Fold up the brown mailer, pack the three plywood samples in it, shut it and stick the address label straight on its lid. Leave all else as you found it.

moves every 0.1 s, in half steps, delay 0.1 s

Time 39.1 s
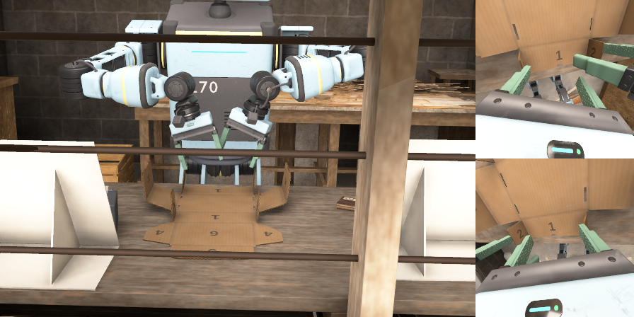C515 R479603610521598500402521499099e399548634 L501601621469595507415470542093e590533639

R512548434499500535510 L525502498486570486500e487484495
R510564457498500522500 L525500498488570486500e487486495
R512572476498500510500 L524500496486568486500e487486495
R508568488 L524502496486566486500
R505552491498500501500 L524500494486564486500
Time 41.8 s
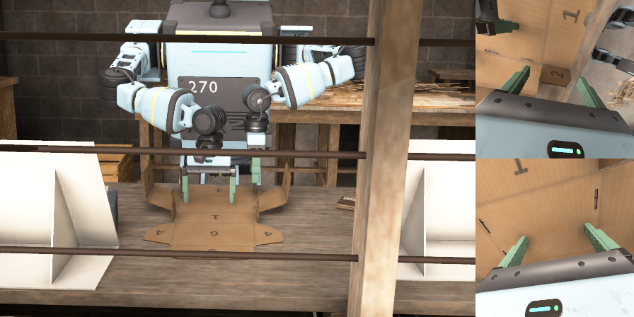C515 R483623595501600499400501499108e417555632 L513615618500600500499500600093e584535636

L503504477
L502492473
L501482471
L501476465
L501478461
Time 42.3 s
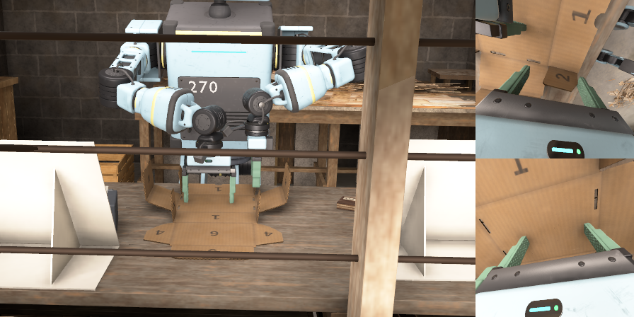C515 R483623595501600499400501499108e417555632 L513613613500600501499499600094e583534636

L501480456
L503480451
L504486446
L502494443e484494494
L503502440e480496493
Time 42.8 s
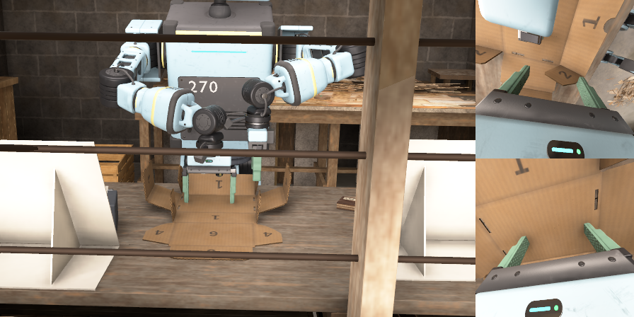C515 R484623595501600499400501500108e417555632 L513606604500600502499498600093e580532635

L502508443
L502518454
L504524468
L503528481
L504530490
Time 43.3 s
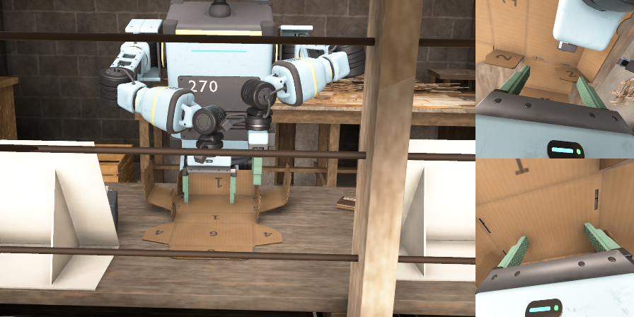C515 R484623595501600499400501500108e417555632 L513606593499600502499498600092e576533633

L502528495
hold
hold
R498522501 L504526498
R502502499 L505526496
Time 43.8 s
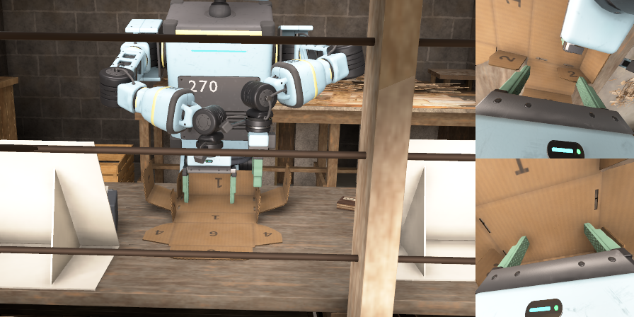C515 R484623595501600499400501500109e417555632 L513607592499600502499498600092e575534633

R502462506
R504418514500500504500
R503398527500500500500
R501410543
R497450555501500502500
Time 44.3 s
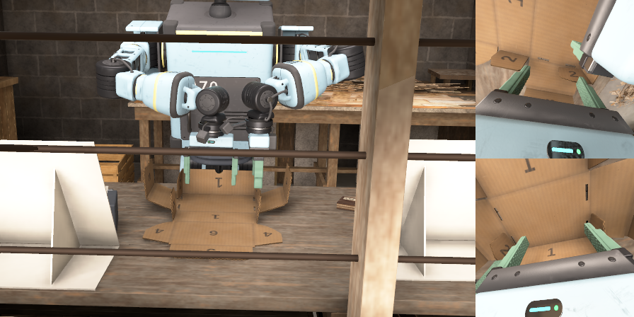C515 R484606600499600500400499499109e414545630 L514607591499600502499498600092e575534633

R499496561500500504500
R500528541
R502540514
R501538502
R500534500 L503520503
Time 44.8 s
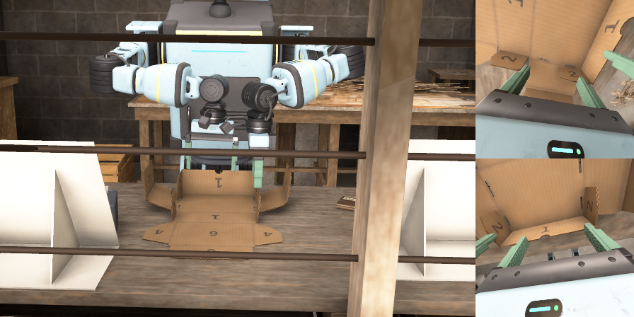C515 R484605610498600499400498499109e411546631 L514607591499600502499498600092e575534633

R500536500 L502504506
L502486499497500499488
L501478456
L501478409
L502496400e437508483
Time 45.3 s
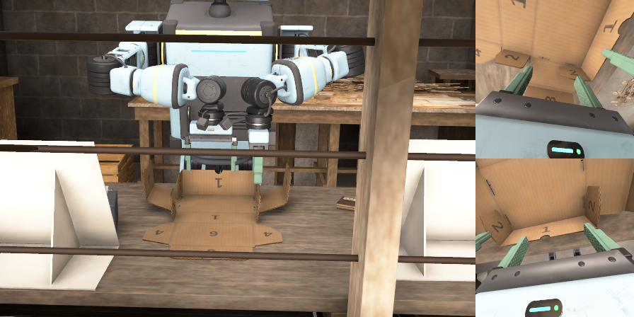C515 R484606610501600499400501499108e410547631 L514603586500600500499500600080e571534632

L502508406e428514484
L502520421
L502550454
L503568481
L502558495
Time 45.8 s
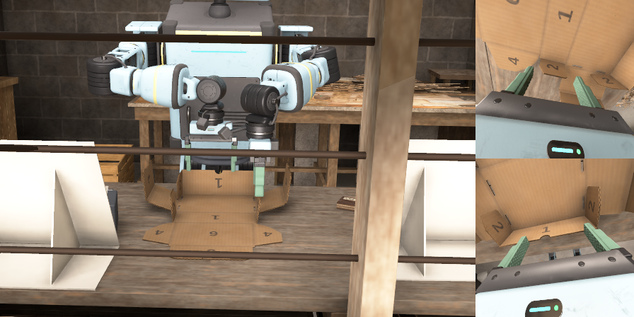C515 R484606610501600499400501499108e410547631 L514609567500600501499499600080e555542629

L502534499
L501518508
L502504516
L502490521
L501482523e529476503
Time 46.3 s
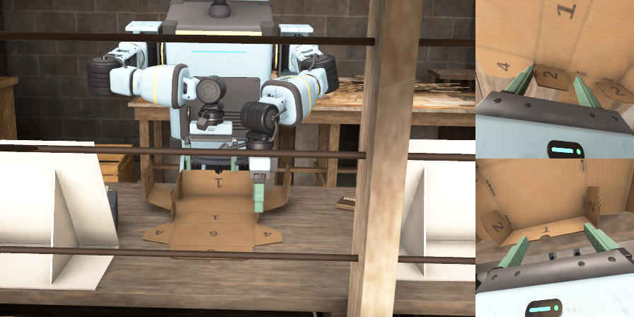C515 R484606610501600499400501499108e410547631 L514615569500600500499500600081e559542630

L502482530e529474503
L499482535
L499484539
L501488543
L501494549
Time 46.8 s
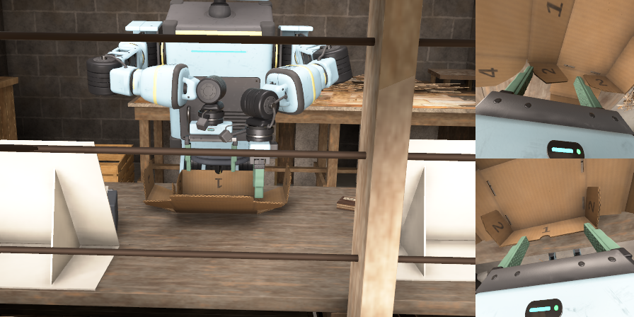C515 R484606610501600499400501499108e410547631 L514608577500600498499502600081e568536631

L500498552
L501506554
L501512549
L501518539513502501500
L503524527515502500500e500508500
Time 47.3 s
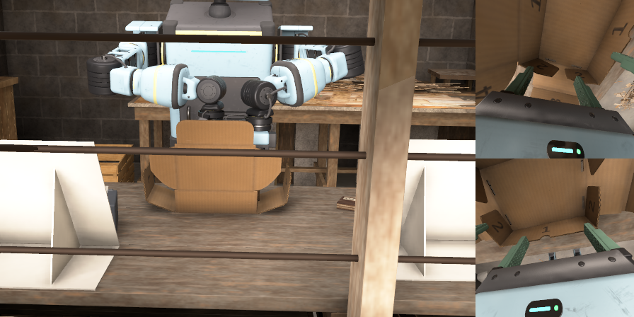C515 R484606610501600499400501499108e410547631 L514606589500600498499502600080e575534633

L502534514509500501500e497510499
L502542504504500500500
L503540501
hold
hold
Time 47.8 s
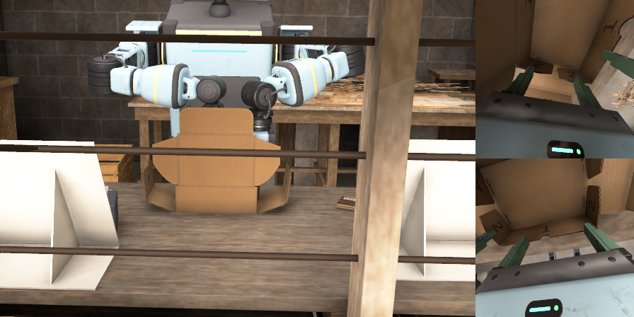C515 R484606611501600499400501499108e410547631 L513606592499600499499501600079e576533633

L505540502
R501530493 L508540503
R501514493
R499492492500502506500 L508540503508502499492
R481460480500502496500
R454432467501502482500
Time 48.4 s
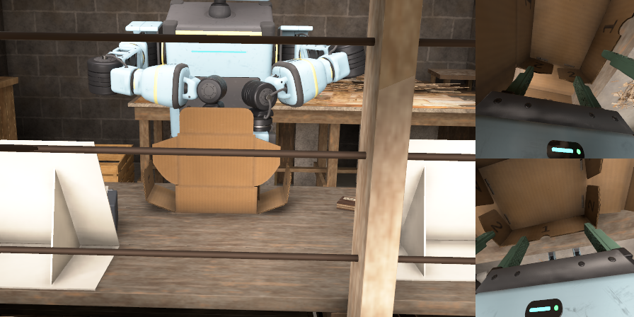C515 R484604610500600500400500500109e408545631 L514607592499600500499500600071e576533633

R426430457500502470500
R410444451501502461500
R402460452501500456500
R397476456500500454500
R395504466501500450500
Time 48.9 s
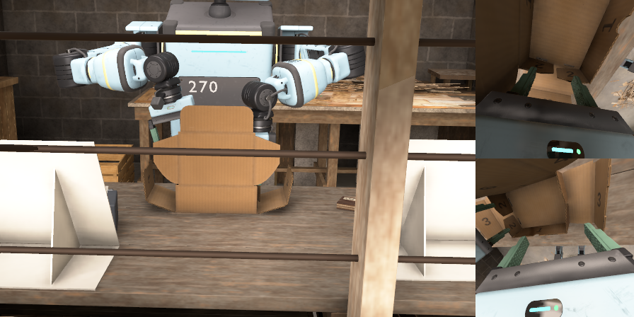C515 R461587599534594499406534500109e376546645 L514607592499600500499500600070e576533633

R399534475502500447500
R423566482501500450500
R457584485500500454500e471560551
R502590488501500467500e500554522
R536582492500500480500e522550502
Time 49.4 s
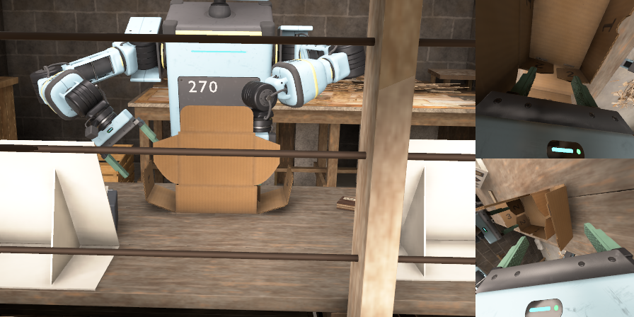C515 R440601594572569499431572501109e363561661 L514607592499600500499500600070e576534633

R552554496
R552528496499500498500
R548514495
R542504496502500499500
R531484496501500493500
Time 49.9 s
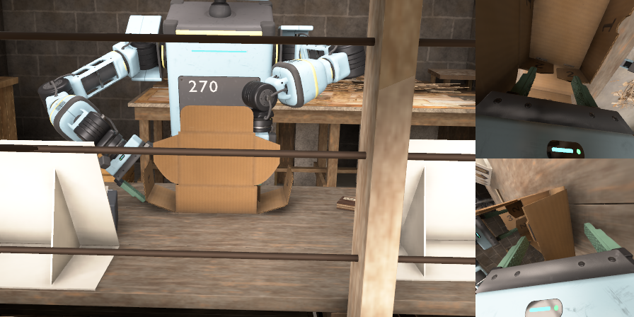C515 R453610594577564499436577500109e370567657 L514607592499600500499500600070e576533633

R522468495501500487500
R524462496499500487500
R533464497500500494500
R542470496501500497500
R545476494
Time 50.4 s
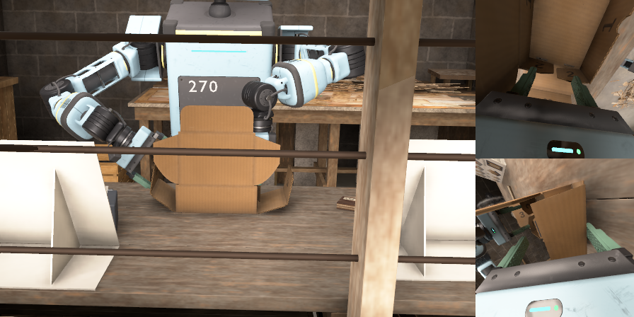C515 R461601594581558499442581500110e371566655 L514607592499600500499500600070e576533633

R543488495
R537496495500500500494
R522508495
R505520496500500506474 L504536500
R501528497502500530500
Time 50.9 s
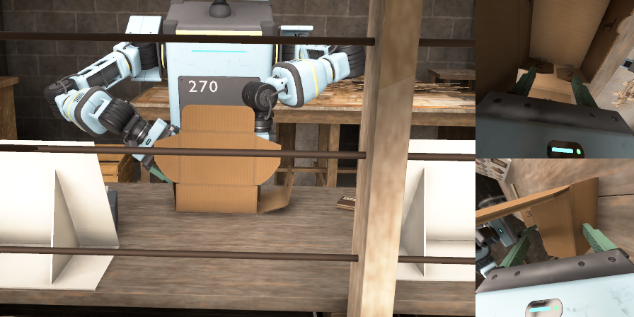C515 R469599594581559499441581500097e375566652 L514607592499600500499500600070e576533633

R505528496500500552478e527444456
R508528494501500569500
R508528494500500578494
R505532491493502581500
R504534490484502576495
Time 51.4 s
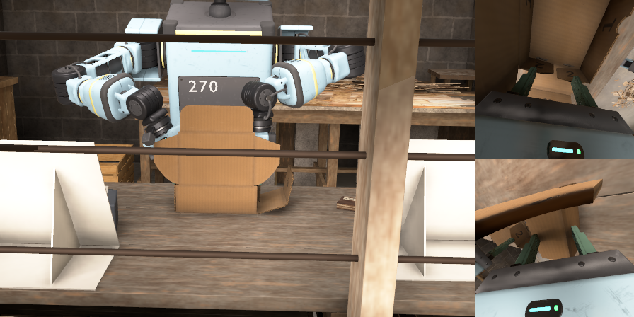C515 R470606594536593499407536500062e391550637 L514607592499600500499500600070e576533633

R496534486475504554500
R495534483466504532493
R490532482460504514500
R490528482460500504488
R485526485463500500500
